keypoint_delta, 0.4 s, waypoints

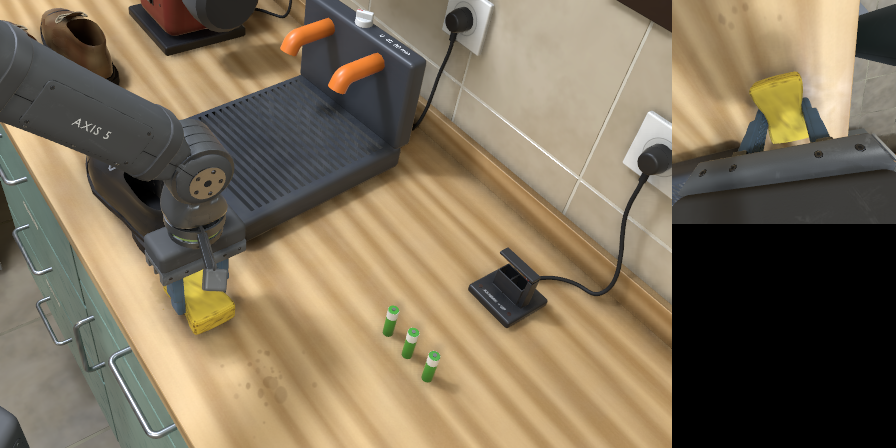R -103 728 575, 0 100 0, -81 0 -59, 47. Camera 753, 7 71 70, 99 -10 0

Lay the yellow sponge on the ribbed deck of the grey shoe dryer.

R529451485497500498504500503
